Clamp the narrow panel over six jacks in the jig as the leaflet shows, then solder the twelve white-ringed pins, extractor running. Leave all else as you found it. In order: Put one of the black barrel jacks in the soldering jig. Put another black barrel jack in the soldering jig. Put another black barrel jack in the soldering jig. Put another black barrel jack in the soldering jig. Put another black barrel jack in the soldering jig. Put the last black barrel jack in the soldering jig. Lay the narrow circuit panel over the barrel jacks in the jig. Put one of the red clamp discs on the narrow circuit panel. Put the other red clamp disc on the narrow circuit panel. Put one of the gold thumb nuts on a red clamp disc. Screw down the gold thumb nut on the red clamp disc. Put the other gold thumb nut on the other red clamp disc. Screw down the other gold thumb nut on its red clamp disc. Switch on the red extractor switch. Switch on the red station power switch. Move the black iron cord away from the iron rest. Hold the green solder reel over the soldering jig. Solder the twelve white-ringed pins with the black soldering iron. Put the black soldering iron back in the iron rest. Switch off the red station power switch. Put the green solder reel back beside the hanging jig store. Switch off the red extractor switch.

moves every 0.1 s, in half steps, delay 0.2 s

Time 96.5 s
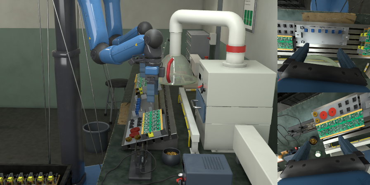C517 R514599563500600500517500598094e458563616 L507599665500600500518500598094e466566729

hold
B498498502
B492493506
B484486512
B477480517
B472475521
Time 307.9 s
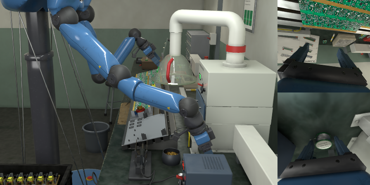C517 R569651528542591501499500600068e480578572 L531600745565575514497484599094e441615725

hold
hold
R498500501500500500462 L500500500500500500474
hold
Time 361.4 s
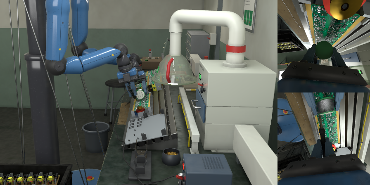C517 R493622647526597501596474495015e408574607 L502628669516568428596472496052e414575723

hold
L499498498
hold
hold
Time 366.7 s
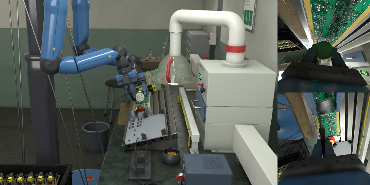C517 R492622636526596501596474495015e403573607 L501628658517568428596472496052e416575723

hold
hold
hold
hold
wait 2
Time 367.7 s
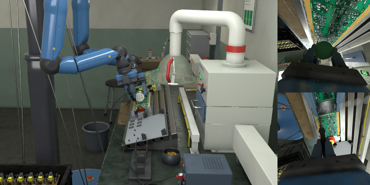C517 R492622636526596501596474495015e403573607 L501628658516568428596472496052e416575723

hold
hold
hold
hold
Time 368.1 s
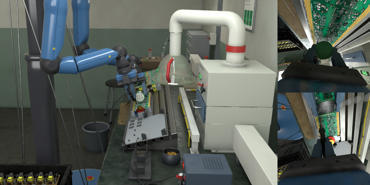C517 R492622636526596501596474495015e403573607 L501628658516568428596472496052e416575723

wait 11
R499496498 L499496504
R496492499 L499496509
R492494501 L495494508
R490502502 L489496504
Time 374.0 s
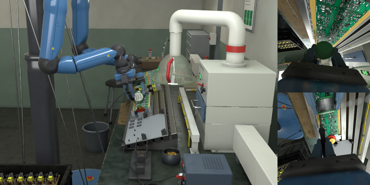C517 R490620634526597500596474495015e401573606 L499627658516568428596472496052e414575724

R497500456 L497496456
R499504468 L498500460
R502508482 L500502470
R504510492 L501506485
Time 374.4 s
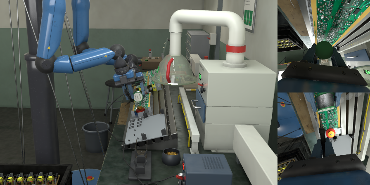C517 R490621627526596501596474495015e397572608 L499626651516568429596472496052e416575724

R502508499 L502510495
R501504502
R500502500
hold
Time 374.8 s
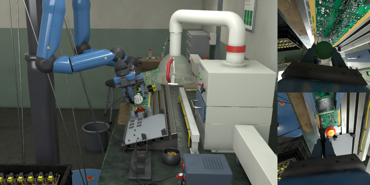C517 R490622626526596501596474495015e397572608 L499628648516568428596472496052e418575724

hold
hold
hold
L501500497
L501500496
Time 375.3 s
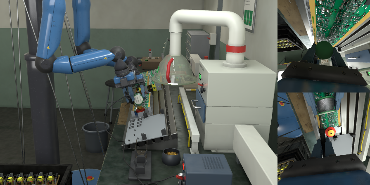C517 R490622626526596501596474495015e397572609 L499628649516568428596472496052e418575724

L501498496
L501498496
hold
L499498498
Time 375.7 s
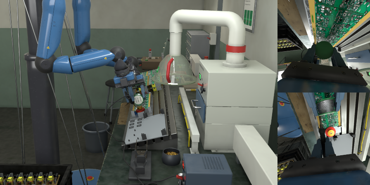C517 R490622626526596501596474495015e397572609 L499628647516568428596472496052e419575723

hold
hold
hold
hold
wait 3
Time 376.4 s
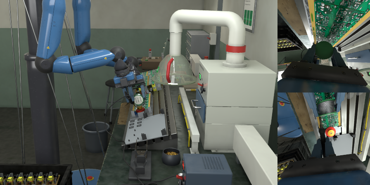C517 R490622626526596501596474495015e397572609 L499628647517568428596472496052e419575723

hold
hold
hold
hold
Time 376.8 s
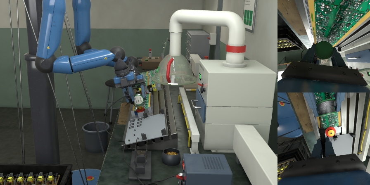C517 R490622626526596501596474495015e397572609 L499628647517568428596472496052e419575723

hold
hold
hold
R500502500498500501500
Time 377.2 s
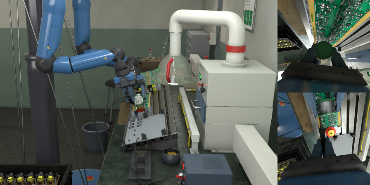C517 R490622626526596501596474495015e397572609 L499628647517568428596472496052e419575723

hold
hold
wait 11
R499496498 L498496505
R499490498 L497494510
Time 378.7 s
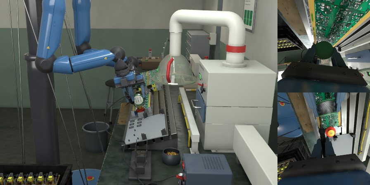C517 R490622626526597501596474495015e397572609 L499628647516568428596472496052e419575723

R504492501 L503492509
R509496501 L508492504
R506502500 L508496499
R504506499 L506504498
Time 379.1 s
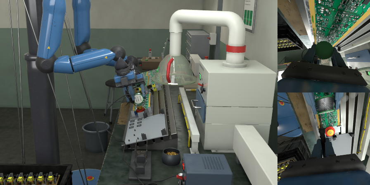C517 R491621626526597500596474495015e398573609 L500627649516568428596472496052e418575723

R502506499
R500502500 L500500500
hold
hold
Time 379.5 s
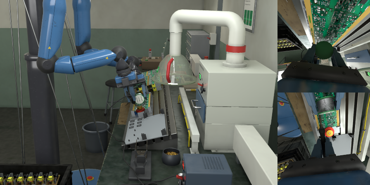C517 R492622626526597501596474496015e398573609 L501628648516568428596472496052e419575723

hold
hold
L501498496
L500498494
L501498496
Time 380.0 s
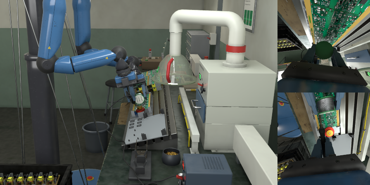C517 R492622626526597501596474495015e398573609 L501628648516568428596472496052e419575723

L499498498
L499498498
hold
hold
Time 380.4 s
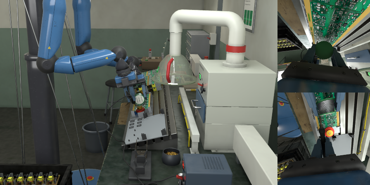C517 R492622626526597501596474495015e398573609 L501628647516568428596472496052e420575723

hold
hold
hold
hold
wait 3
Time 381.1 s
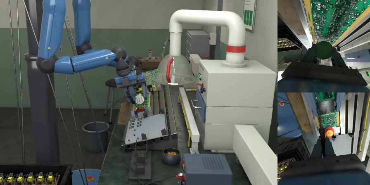C517 R492622626526597501596474495015e398573609 L501628647516568428596472496052e420575723

hold
hold
hold
hold
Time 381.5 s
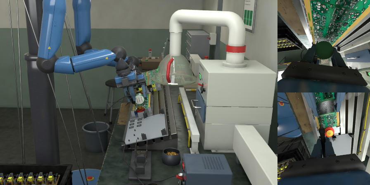C517 R492622626526597501596474495015e398573609 L501628647516568428596472496052e420575723

hold
hold
hold
hold
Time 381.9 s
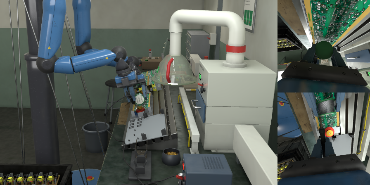C517 R492622626526597501596474495015e398573609 L501628647516568428596472496052e420575723

hold
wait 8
R497494499 L499496504
R496486495 L499492509
R496486484 L497488503
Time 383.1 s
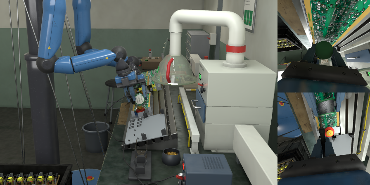C517 R491622626526597501596474495015e398573609 L501628647516568428596472496052e419575723

R495492470 L494488489
R496498461 L494494470
R498500458 L497496456
R499504468 L500500458
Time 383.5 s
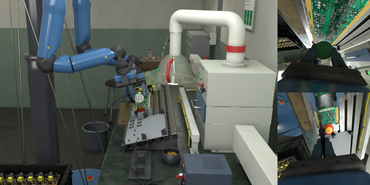C517 R491620621526597500597474496015e397572611 L500626646516568428596472496052e420575723

R502508482 L499502468
R502510493 L501506485
R502508499 L503510497
R501504502
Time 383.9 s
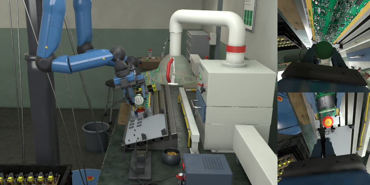C517 R491621615526597500597474495015e396572613 L500627638516568428596472496052e423575721

R500502500
hold
hold
hold
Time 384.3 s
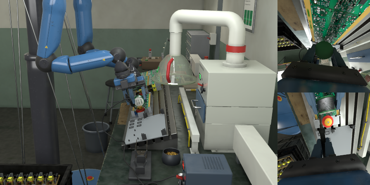C517 R491622615526597501596474495015e396572613 L500628638516568428596472496052e423575721

hold
hold
L499500498
L500500494
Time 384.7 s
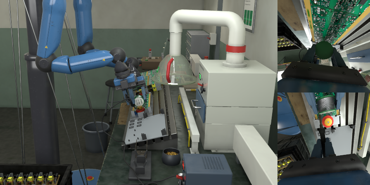C517 R491622615526597501596474495015e396572613 L500628638516568428596472496052e423575721

L500498494
L500498494
R500502500
L499498498
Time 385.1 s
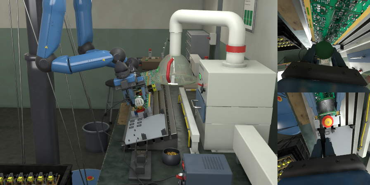C517 R491622615526597501596474495015e396572613 L500628637516568428596472496052e424575721

hold
hold
hold
hold
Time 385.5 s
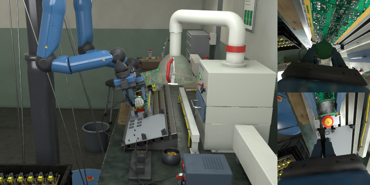C517 R491622615526597501596474495015e396572613 L500628636516568428596472496052e424575721

hold
hold
hold
hold
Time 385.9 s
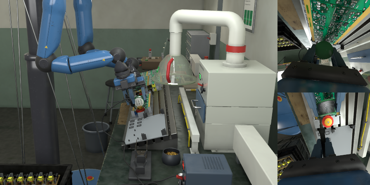C517 R491622615526597501596474495015e396572613 L500628636516568428596472496052e424575721

hold
hold
hold
hold
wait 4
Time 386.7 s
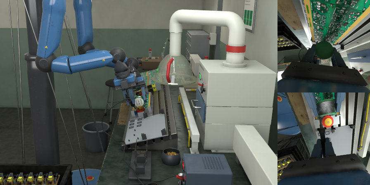C517 R491622615526597501596474495015e396572613 L500628637516568428596472496052e424575721

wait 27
R500496500 L498494507
R497492499 L498492511
L499498509
R500498500 L501502502
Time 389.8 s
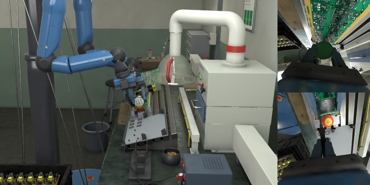C517 R491622615526597500597474495015e396572613 L500627638516568428596472496052e423575721

R503504501
R503506501
R502504499
hold
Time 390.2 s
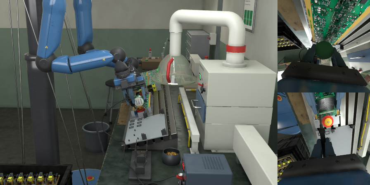C517 R491622615526597501596474496015e396572613 L500628638516568428596472496052e423575721

hold
hold
hold
L501500497
L501500496
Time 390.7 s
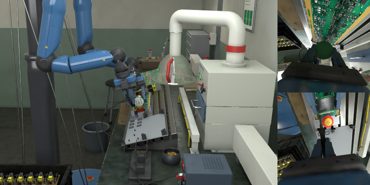C517 R491622615526597501596474496015e396572613 L500628638516568428596472496052e423575721

L500500494
L500498494
hold
L499498498
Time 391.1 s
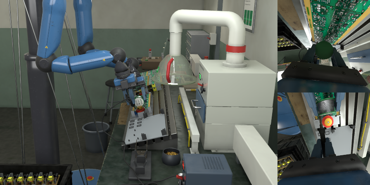C517 R491622615526597501596474496015e396572613 L500628637516568428596472496052e424575721

hold
hold
hold
hold
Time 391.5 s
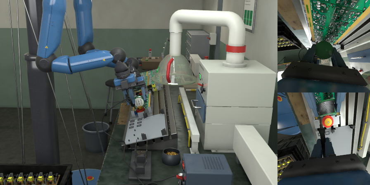C517 R491622615526597501596474496015e396572613 L500628636517568428596472496052e424575721

hold
hold
hold
hold
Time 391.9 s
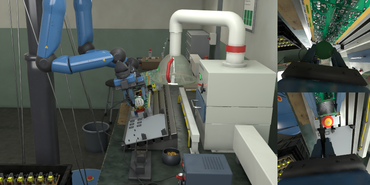C517 R491622615526597501596474496015e396572613 L500628636517568428596472496052e424575721

hold
hold
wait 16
R496490495 L498494507
R493478488 L497490510
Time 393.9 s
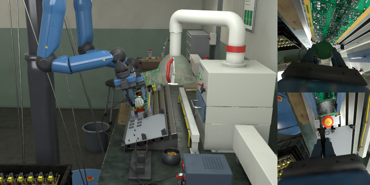C517 R491622615526597501597474496015e396572613 L500628636517568428596472496052e424575721

R489466470 L494482502
R484460450 L493476488
R486460443 L493478469
R488466449 L494482455
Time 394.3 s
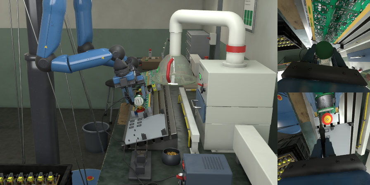C517 R489616609526597501596474496015e395572616 L499625636516568428596472496052e423575721

R493476462 L496488459
R496486476 L497494475
L498496490
hold
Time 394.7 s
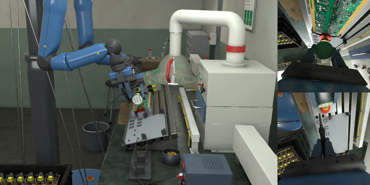C517 R487611601526597501596474495015e397572619 L498623629516568428596472496052e426575719

R498498501
hold
L500498500
hold
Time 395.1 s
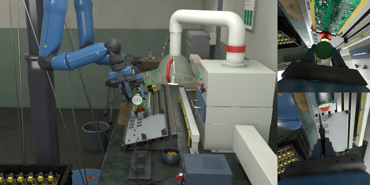C517 R487610600526597500596474496015e397572620 L498622628516568428596472496052e426575719

hold
hold
hold
hold
